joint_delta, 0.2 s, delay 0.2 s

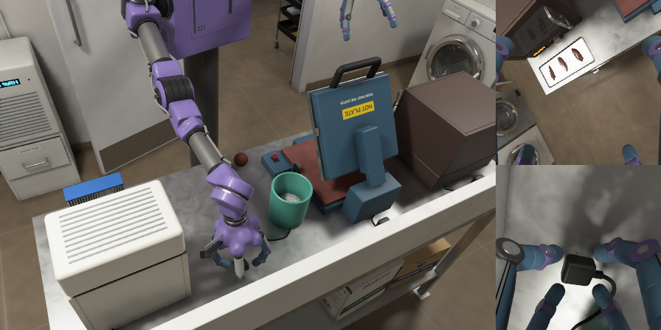R joints 66 12 26 39 -101 -124, 823 -400 921, 17 3 -99, -80 59 -12, 61, tips 0 -40 179, 40 0 179, 0 40 178, -39 0 178. L joints 17 125 130 -96 80 -74, 467 414 1262, 41 15 -90, 5 -99 -14, 195, tips 0 110 179, 110 0 179, 0 -110 179, -110 0 179. Camera 1226 -760 1881, -52 45 -72, 61 79 6

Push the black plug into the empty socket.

R499501503502498501474t500515500i486500500m500487500r513500500
